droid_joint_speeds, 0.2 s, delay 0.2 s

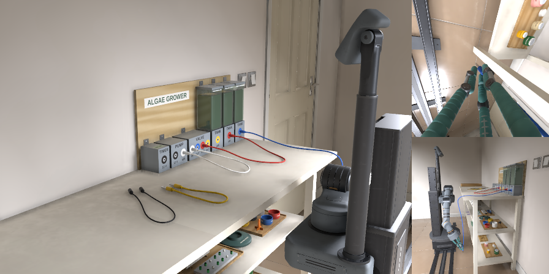R joints 78 13 105 53 53 37 -120, 225 -568 318, 47 -10 -88, 56 80 21, 16. Torso joints 513. Base. Camera -342 1322 1414, 55 -80 -24, -83 -56 -1

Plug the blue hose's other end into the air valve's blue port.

[0.04, 0.39, -0.52, 0.72, -0.06, 0.03, -0.44, 1.00, 0.000, 0.000, 0.000, 0.00]
